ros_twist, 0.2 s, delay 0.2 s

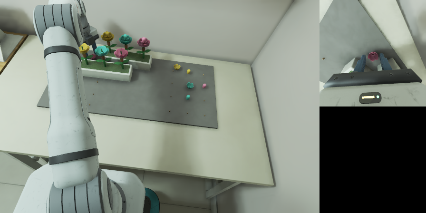R 711 210 38, -8 -11 -99, 82 -58 0, 41. Base. Camera 13 -130 738, 54 -2 -84, 9 -99 8

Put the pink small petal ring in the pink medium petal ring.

twist: {linear: {x: 0.001, y: -0.003, z: -0.001}, angular: {x: 0.00, y: 0.00, z: 0.00}}
gripper: {position: 0.038}
cmd_vel: {linear: {x: 0.000, y: 0.000}, angular: {z: 0.00}}
